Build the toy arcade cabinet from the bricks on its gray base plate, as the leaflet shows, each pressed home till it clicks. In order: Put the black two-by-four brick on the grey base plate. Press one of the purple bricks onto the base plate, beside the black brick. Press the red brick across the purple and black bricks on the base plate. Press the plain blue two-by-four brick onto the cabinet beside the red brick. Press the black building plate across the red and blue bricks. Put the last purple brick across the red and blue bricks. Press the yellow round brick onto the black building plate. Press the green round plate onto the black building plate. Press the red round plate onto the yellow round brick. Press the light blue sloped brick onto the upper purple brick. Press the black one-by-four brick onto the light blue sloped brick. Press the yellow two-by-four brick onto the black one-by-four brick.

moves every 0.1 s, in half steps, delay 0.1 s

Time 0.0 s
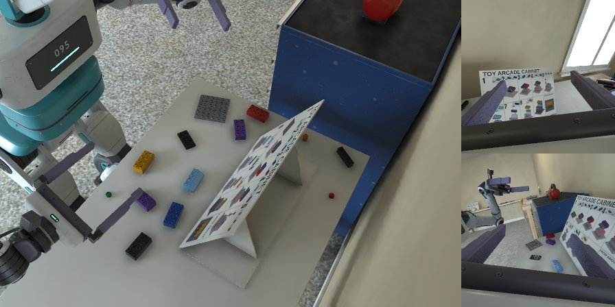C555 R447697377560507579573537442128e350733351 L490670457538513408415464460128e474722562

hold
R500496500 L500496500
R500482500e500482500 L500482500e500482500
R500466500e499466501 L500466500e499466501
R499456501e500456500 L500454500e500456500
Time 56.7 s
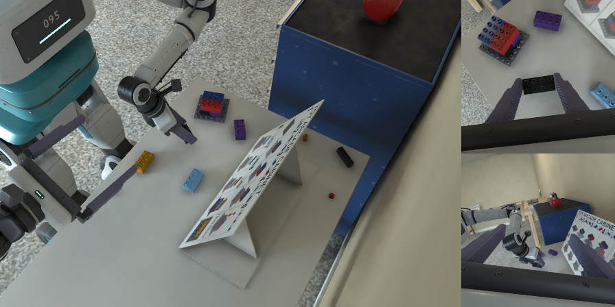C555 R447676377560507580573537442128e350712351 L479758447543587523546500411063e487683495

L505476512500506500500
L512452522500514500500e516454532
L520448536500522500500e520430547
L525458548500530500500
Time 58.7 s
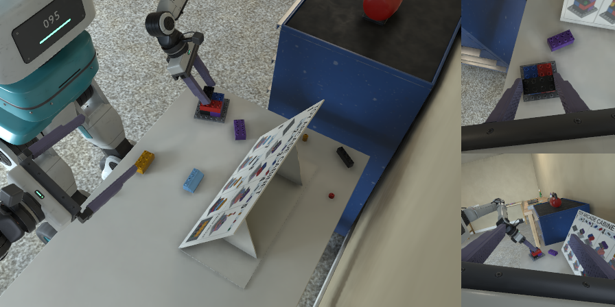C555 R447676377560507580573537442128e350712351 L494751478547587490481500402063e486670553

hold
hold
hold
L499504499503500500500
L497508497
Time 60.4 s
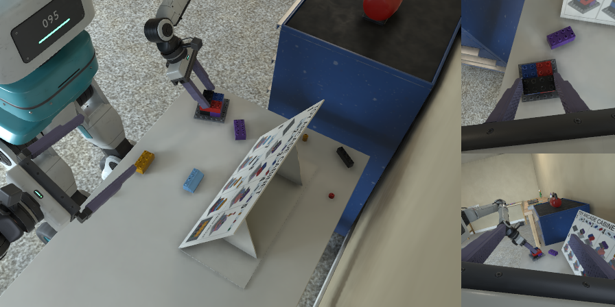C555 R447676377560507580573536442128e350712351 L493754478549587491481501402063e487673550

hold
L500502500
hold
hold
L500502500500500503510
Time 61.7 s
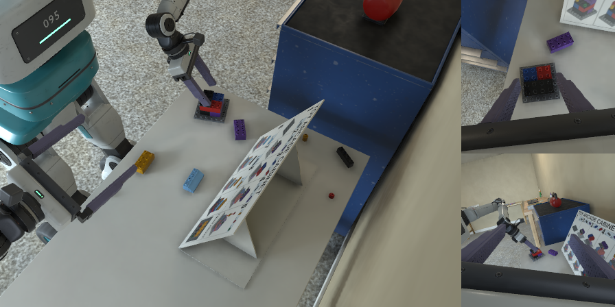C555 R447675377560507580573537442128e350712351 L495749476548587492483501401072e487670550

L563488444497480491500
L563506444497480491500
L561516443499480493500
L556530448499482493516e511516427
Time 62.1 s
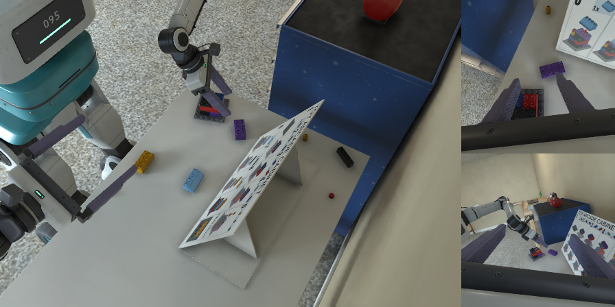C555 R447676377560507579573537442128e350712351 L509747464554584499498500400072e491669536

L548546458499486493500
L532546473500492494500
L513534488
L501518499499500499500
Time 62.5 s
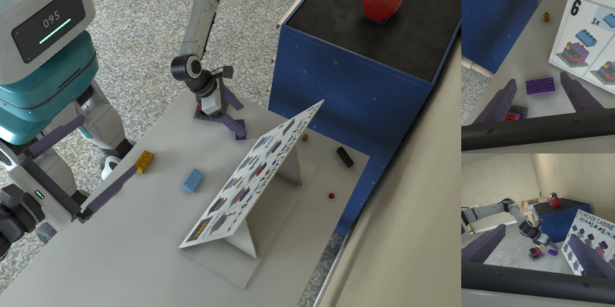C555 R447676377560507579573537442128e350712351 L518756456557582505507501400088e492674522

hold
hold
hold
L499520499
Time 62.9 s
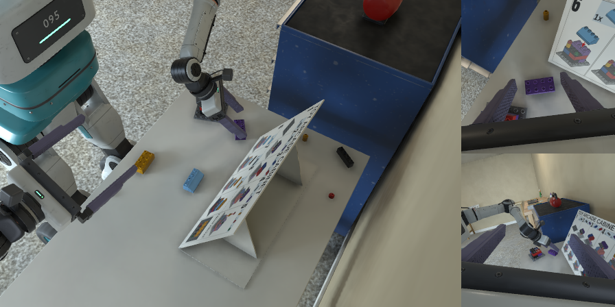C555 R447676377560507580573537442128e350712351 L518757456557582504507500400088e492675522

L500538497
L501536499
L500522500
L497510500
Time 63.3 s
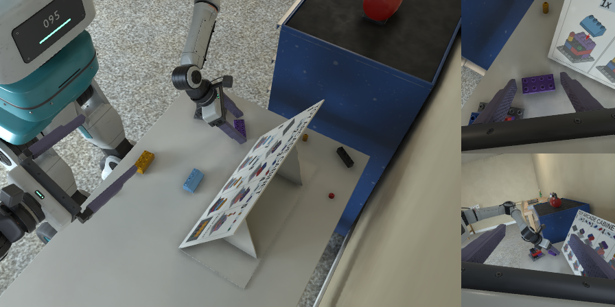C555 R447676377560507580573537442128e350712351 L518764456557582504507500400088e492678521

L500504500
L500502500
hold
L500500500500500500460
L500500500500500500460
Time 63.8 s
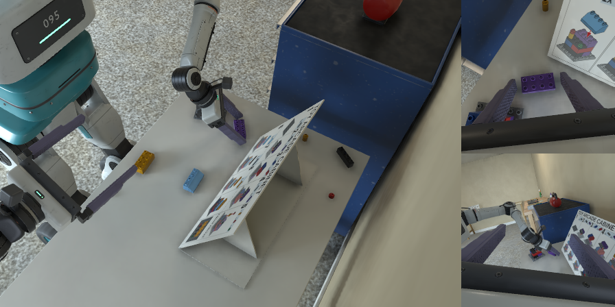C555 R447676377560507580573537442128e350712351 L518765456557582504507500400088e492679521

L500500500500500500460
L500500500500500500460
L500500500500500500490
L500500500500500500490
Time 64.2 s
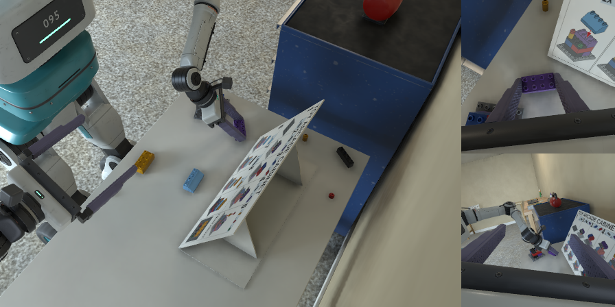C555 R447676377560507580573537442128e350712351 L518765456557582504507500400063e492679521

L500498500500500500490
L500492500
L500482500
L500468500
L500460500e503474509
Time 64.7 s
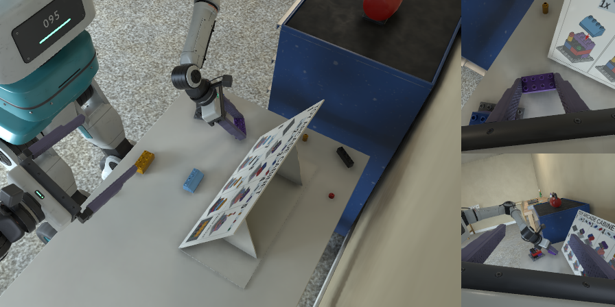C555 R447676377560507580573537442128e350712351 L518762456557582504507500400063e492678521

L500472500e501478501
hold
hold
hold
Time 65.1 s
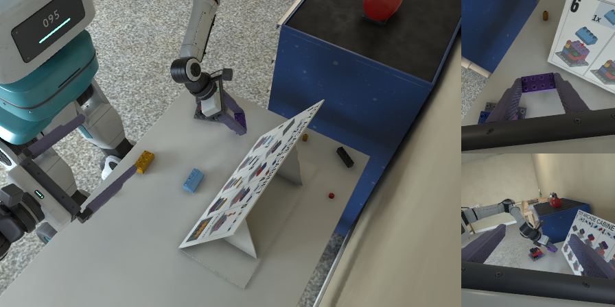C555 R447676377560507580573537442128e350711351 L518757456557582504507500400063e492674522

L494474508500504500500
L487448518500506500500
L473442533500512500500
L462450547500516500500
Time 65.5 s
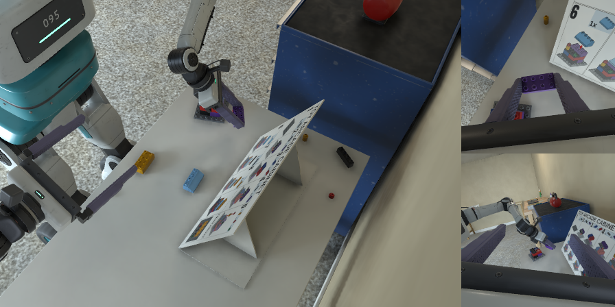C555 R447676377560507580573537442128e350711351 L516750458557582502503500400063e492672525

L454460556500520500500
L453474561501522499500
L453496558503520500500e479496574
L457512551501518501500e477500563
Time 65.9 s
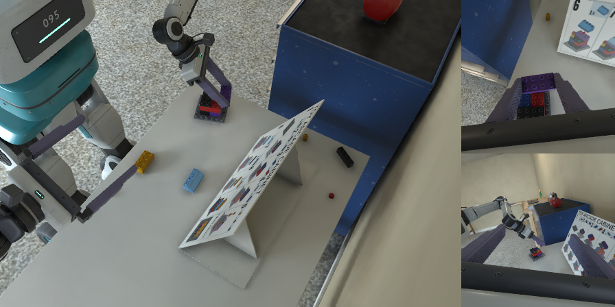C555 R447676377560507580573537442128e350712351 L505742471557582492487500401063e489668543

L473520530
L493520510
L500518500
L500514500
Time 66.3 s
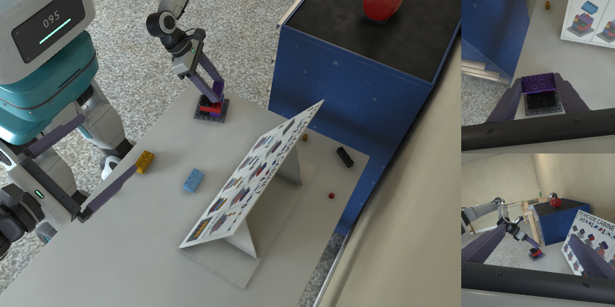C555 R447675377560507580573537442128e350712351 L501746476556582489481500402063e486669551

L500510500
L501506499
L501504499
L500504500500502500500
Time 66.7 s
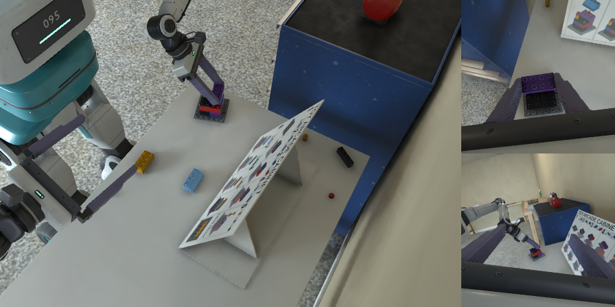C555 R447676377560507580573537442128e350712351 L501748476556582489481500402063e486670551

hold
hold
hold
L500510500
L500520500503498500500
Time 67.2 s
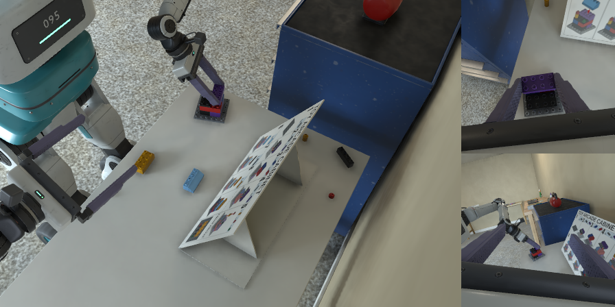C555 R447676377560507580573537442128e350712351 L501749476556582489481500402063e486670551

L500518500
L500510500
L500510500
L500510500
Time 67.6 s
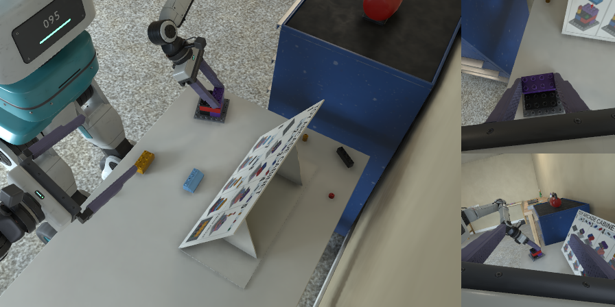C555 R447676377560507580573537442128e350712351 L501752476556582491481501402063e487672549

L499514501
L499518501
L499524501
L499526501
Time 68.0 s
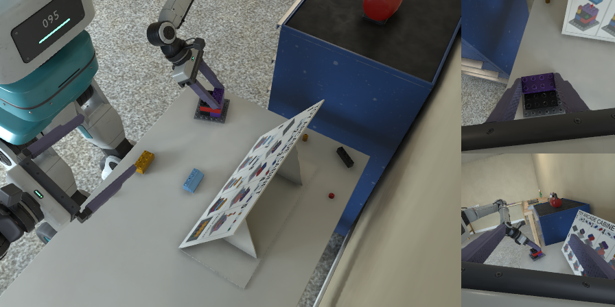C555 R447675377560507580573536442128e350712351 L501753476558581490481501402063e487673549

L499524501
hold
L499514501
L499506501
hold
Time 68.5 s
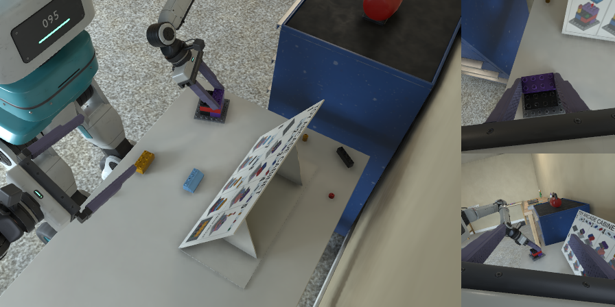C555 R447676377560507580573536442128e350712351 L501753476558581490481501402063e487673549

hold
L499504501500500503510
L499504501500500503509
hold
hold
